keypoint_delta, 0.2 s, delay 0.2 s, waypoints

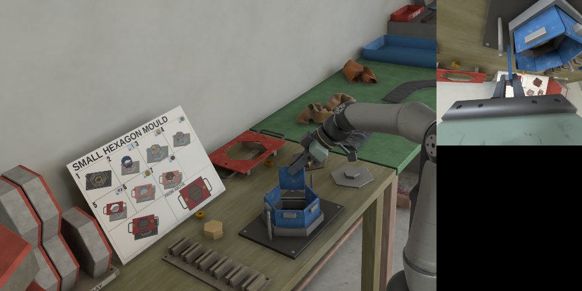R 129 734 1213, -68 72 14, -21 0 -98, 14. Base. Camera 1660, -5 46 88, 99 11 0

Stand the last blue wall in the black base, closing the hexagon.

R500514495497500485503500511 B499500500
